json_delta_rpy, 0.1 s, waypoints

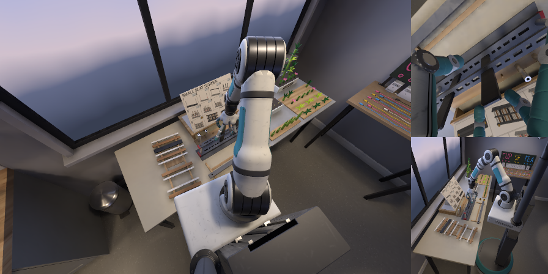R 491 -209 226, -1 -1 -100, 99 16 -1, 79, tips 0 -47 146, 113 -37 129, 28 39 146, -28 39 147, -113 -37 129. Base. Camera 7 157 1015, 50 -22 -83, -41 -91 0

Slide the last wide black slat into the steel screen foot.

{"arm": {"position": {"x": 1.9, "y": 6.4, "z": 46.7}, "rotation": {"roll": 0.5, "pitch": -0.2, "yaw": -0.2}, "grip": 0.48, "thumb": {"thumb_x": 0.0, "thumb_y": 2.5, "thumb_z": 0.0}, "index": {"index_x": 0.6, "index_y": -0.6, "index_z": -0.5}, "middle": {"middle_x": -2.0, "middle_y": -2.5, "middle_z": 0.0}, "ring": {"ring_x": 2.0, "ring_y": -2.5, "ring_z": 0.0}, "little": {"little_x": 0.2, "little_y": 0.0, "little_z": 0.3}}, "base": {"forward": 0.7, "left": -0.1, "turn_left": 0.0}}
